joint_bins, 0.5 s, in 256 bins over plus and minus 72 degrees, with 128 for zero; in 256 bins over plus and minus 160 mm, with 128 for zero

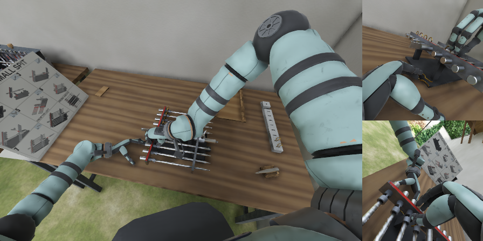R joints 108 35 -130 116 -6 -35 134, 419 -3 105, 16 13 -98, 47 86 20, 16, tips 13 25 104, 18 54 105, 4 53 106. L joints 32 29 -38 63 141 -72 -5, 434 72 18, -57 -73 -39, -79 62 -1, 81, tips 13 10 103, 18 -89 104, 2 -89 105. Torso joints 290. Base. Camera 111 -19 612, 60 -18 -78, -25 -97 2

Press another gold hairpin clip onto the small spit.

128 128 128 128 128 128 128 53 128 128 128 128 128 128 128 128 128 128 128 128 128 128 127 128 255 128 128 128 128 128 128 130 127 128 128 128 128 128
